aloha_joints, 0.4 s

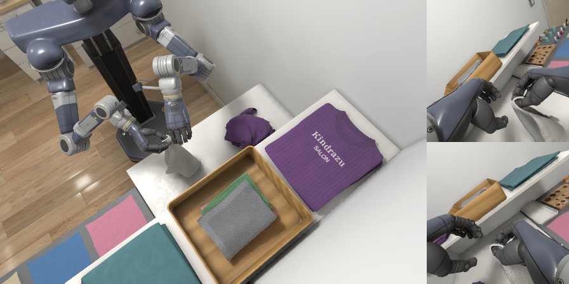R joints 25 56 -52 111 23 -77 113, 570 -18 407, 44 80 -40, 83 -54 -16, 0, tips 16 43 123, 21 57 125, 4 55 124, -12 51 122, -28 53 109. L joints 10 81 -39 83 44 -96 22, 582 19 443, 16 -7 -99, -89 42 -17, 43, tips 15 -18 124, 21 -76 125, 4 -76 126, -12 -77 122, -28 -79 109. Torso joints 601. Base. Camera 959 -88 1286, -30 21 -93, 58 81 0
[0.169, 1.416, -0.678, 1.453, 0.763, -1.680, 0.388, 0.45, 0.015, -0.018, 0.124, 0.021, -0.076, 0.125, 0.004, -0.076, 0.126, -0.012, -0.077, 0.122, -0.028, -0.079, 0.109, 0.433, 0.979, -0.901, 1.934, 0.408, -1.352, 1.977, 0.00, 0.016, 0.043, 0.123, 0.021, 0.057, 0.125, 0.004, 0.055, 0.124, -0.012, 0.051, 0.122, -0.028, 0.053, 0.109, 0.601, 0.000, 0.000, 0.000]

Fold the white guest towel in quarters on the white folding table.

[0.182, 1.423, -0.666, 1.454, 0.773, -1.689, 0.375, 0.48, 0.015, -0.016, 0.124, 0.021, -0.078, 0.125, 0.004, -0.078, 0.126, -0.012, -0.078, 0.122, -0.028, -0.080, 0.109, 0.447, 0.972, -0.898, 1.939, 0.416, -1.348, 1.965, 0.00, 0.018, 0.059, 0.116, 0.020, 0.046, 0.121, 0.005, 0.052, 0.123, -0.012, 0.051, 0.122, -0.028, 0.053, 0.109, 0.601, 0.000, 0.000, 0.000]
